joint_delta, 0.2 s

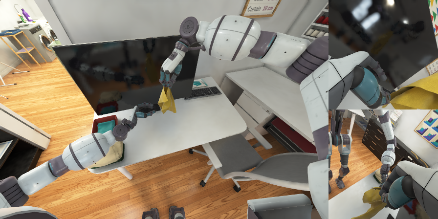R joints 99 42 -90 95 127 -79 -71, 598 -85 722, 0 0 -100, -52 85 0, 0, tips 16 57 150, 26 66 153, 6 70 154. L joints 31 48 -59 108 118 16 16, 620 35 512, 27 -96 -9, -96 -27 -1, 36, tips 22 -30 153, 30 -85 154, 6 -88 154. Torso joints 570. Base. Head -5 48. Camera 103 -7 1074, 67 -6 -74, -9 -100 0

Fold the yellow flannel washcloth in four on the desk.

Rt509525488i503481491m501490495 L529504472510542518472499t500501500i500499500m500501501 B500500500
